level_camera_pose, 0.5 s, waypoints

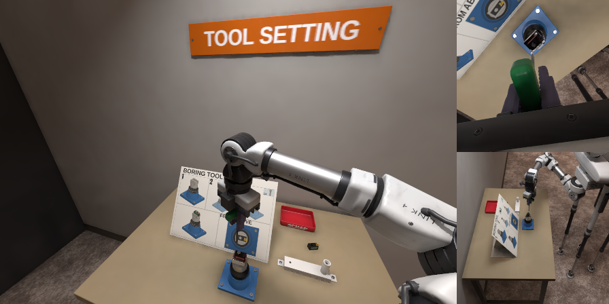R 24 377 358, 0 100 1, 67 1 -75, 17. Base. Camera 641, 0 41 91, 100 0 0
R506594339500600501567501425017 B500500500

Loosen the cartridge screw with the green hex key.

R506597339500600501567501425000
